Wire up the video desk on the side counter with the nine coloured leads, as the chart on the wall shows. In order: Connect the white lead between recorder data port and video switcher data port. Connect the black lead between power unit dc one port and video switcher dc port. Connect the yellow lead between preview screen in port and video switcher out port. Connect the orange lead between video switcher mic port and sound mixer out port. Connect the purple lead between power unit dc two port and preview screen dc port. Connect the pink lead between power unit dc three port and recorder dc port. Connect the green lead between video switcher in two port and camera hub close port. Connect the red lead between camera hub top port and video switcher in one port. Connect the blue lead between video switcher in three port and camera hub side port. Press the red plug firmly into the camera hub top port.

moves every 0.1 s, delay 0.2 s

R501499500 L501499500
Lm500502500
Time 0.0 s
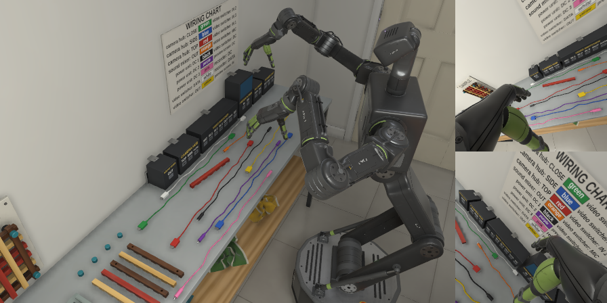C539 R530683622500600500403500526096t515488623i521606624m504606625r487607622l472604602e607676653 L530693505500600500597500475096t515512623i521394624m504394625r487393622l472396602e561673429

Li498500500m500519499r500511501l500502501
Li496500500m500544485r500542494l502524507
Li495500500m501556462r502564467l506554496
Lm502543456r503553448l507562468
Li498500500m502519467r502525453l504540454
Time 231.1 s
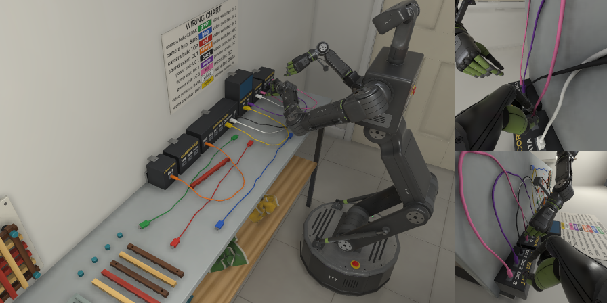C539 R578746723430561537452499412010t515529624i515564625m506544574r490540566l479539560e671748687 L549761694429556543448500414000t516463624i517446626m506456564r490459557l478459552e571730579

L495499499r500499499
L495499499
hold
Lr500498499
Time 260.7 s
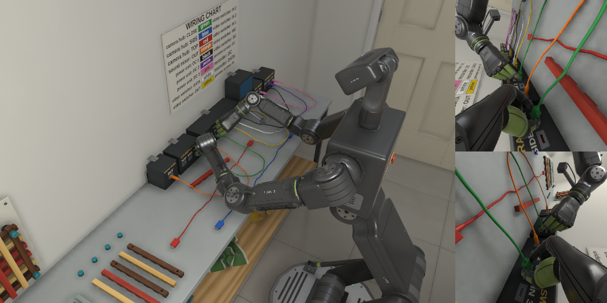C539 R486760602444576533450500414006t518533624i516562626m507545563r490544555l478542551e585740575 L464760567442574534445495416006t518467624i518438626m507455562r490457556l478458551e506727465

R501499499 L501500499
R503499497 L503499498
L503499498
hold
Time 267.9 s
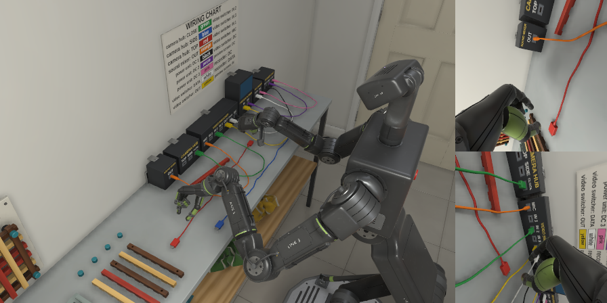C539 R519751593518579558405499530016t515525625i515569625m506544574r490540566l479539560e601746550 L457751468459579454575500434016t515475624i515431626m506457574r490460566l479460560e521739410

R502521505500507500500 L491521480500492500500
R502517504500505500500 L493516485500494500500
R502511503500503500500e501498503 L496510490500496500500
L499504496
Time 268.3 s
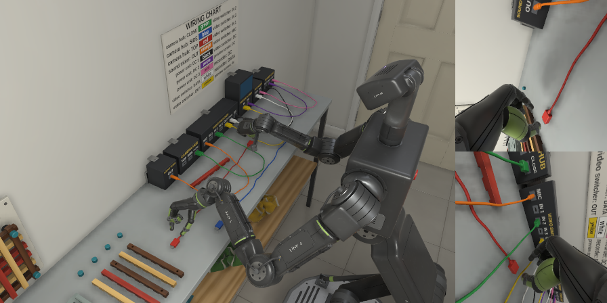C539 R521761596526579555410500544016t515525625i515569625m506544574r490540566l479539560e600746549 L452761458468579448585500447016t515475624i515431626m506457574r490460566l479460560e523741407

R502500501 L501500499
R501499499500500500500
R501499500
hold
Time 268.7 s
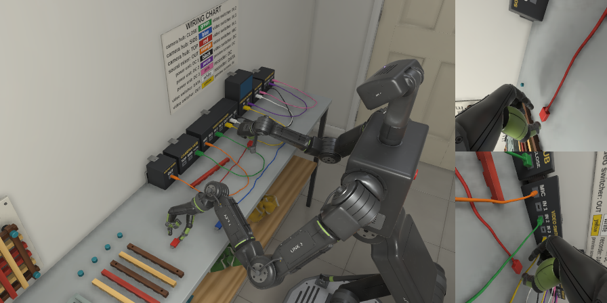C539 R521762596527579554411500545016t515525625i515569625m506544574r490540566l479539560e601746550 L451762457469579448586500449016t515475624i515431626m506457574r490460566l479460560e524741406

L501499500
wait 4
R502499500
hold
hold
hold
R501503500502501499500 L500502500498498501500
R501506500504502498500 L498507500496496502500
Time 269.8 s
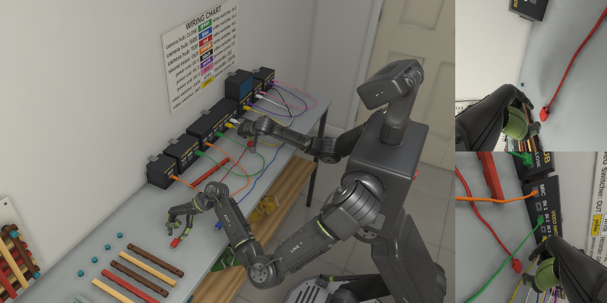C539 R521762596527579555411500545016t515525625i515569625m506544574r490540566l479539560e601746550 L451762457469579448586500449016t515475624i515431626m506457574r490460566l479460560e524741406

R502510500505503497500 L498511500495496503500
R502513500505503497500 L498513500495496503500
R501513500 L500512500496497502500
R501510500e502499504 L500509500
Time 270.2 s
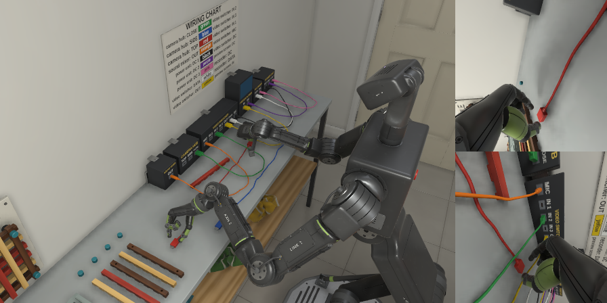C539 R521765596531576557412500547016t515525625i515569625m506544574r490540566l479539560e600746549 L450765457469576443588500453016t515475624i515431626m506457574r490460566l479460560e524742409

R502506500501500500500e502497508 L501506500
R502502501e501497507 L501503500
Re500498503 Lt500499500
hold
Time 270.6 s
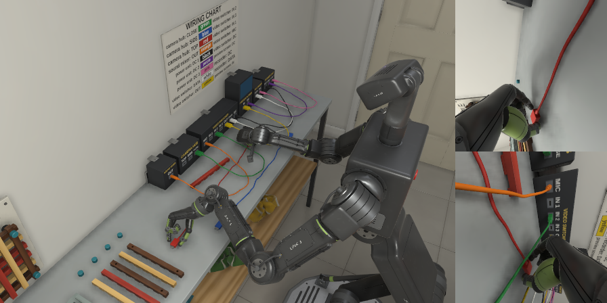C539 R521769597533573559413500549016t515525624i515568625m506544574r490540566l479539560e601746550 L450770456470573439589500455016t515475624i515432626m506457574r490460566l479460560e525743410

Ri500499500
Rt501500500
Rt501505500i500495500 Lt501496501i501506500
Lt501496500
Rt501506500i501494500 Lt501495500i501507500
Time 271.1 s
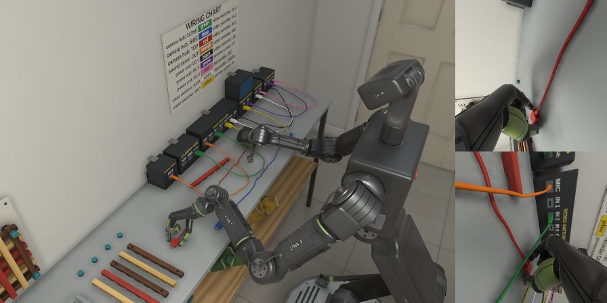C539 R521770596533573560413500549015t514526624i515568625m506544574r490540566l479539560e601746551 L450770457469573439589500455015t514475624i515432626m506457574r490460566l479460560e525743411

Rt501505500i501494500 L502501499t501494499i501508499
Rt501505500i501493500 Lt501495500i501509499
Rt500505500i501492500 Lt500496500i501509499
Rt501506498i501492497 Lt501495499i502509498
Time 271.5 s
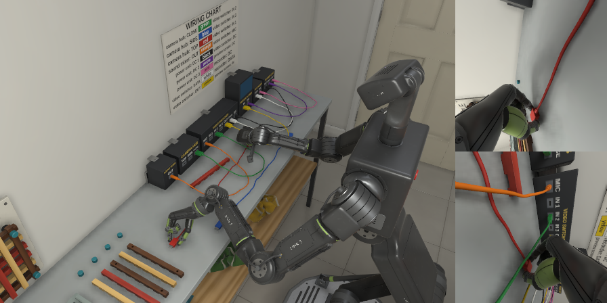C539 R521769597533573560413500548009t515531625i515565626m506544574r490540566l479539560e601746551 L450770457469573439589500455008t515470624i515436626m506457574r490460566l479460560e525743411

Rt502516494i503482493m500500497r500501498l500500498 Lt502485495i503519493m500500498r500499498l500500498
Rt503526489i505473488r500500497 Lt503475490i505528488m500500497r500500497
Rt503528488i505472487m500500497l501500497 Lt503473489i505529487l501500497
Ri505472488m500500497r500500497 Lt503472489i505529487m500500497r500500497
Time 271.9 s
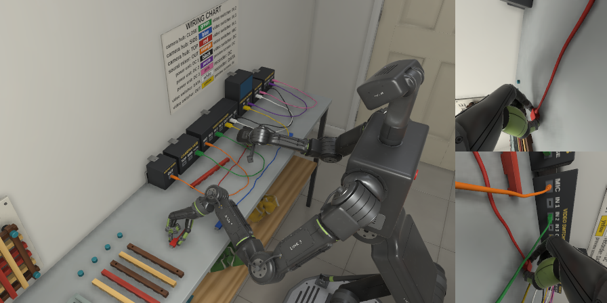C539 R521769597533573560413500549006t515532624i515562626m506544572r490540564l479540558e601746551 L450770457469573439589500455006t515469624i515438626m506456572r490459564l479460558e525743410

Rm500500497r500500497l501501498 Li505530486m500500497r500500497l501500498
Ri504471487m500500497l500500498 Lm500500497l500500498
Rt504526489m500500497r500500497l500500498 Lt504473489m500500497r500500497l500500498
hold
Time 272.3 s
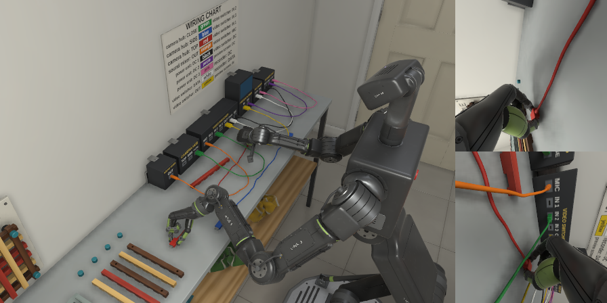C539 R521769597533573560413499549005t514533624i516563626m506544569r490540561l479540556e601746551 L450770457469573439589501455006t514468624i516439626m506456569r490460561l479460556e525743410

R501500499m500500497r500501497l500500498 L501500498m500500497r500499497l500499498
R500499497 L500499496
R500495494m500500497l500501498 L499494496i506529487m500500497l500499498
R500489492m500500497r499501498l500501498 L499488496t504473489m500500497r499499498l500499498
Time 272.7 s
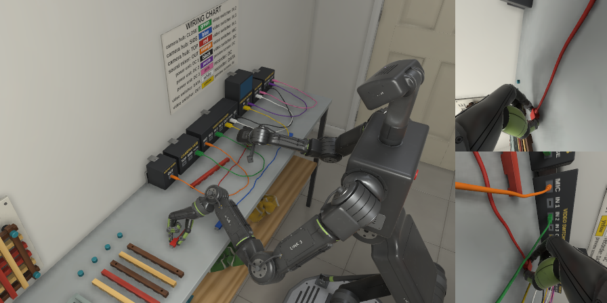C539 R521769596533573560413500549005t515533624i515562626m507544566r491540558l479540554e601746551 L450770456469573439589500455006t515468624i515439626m506456566r490460558l479460553e525743410

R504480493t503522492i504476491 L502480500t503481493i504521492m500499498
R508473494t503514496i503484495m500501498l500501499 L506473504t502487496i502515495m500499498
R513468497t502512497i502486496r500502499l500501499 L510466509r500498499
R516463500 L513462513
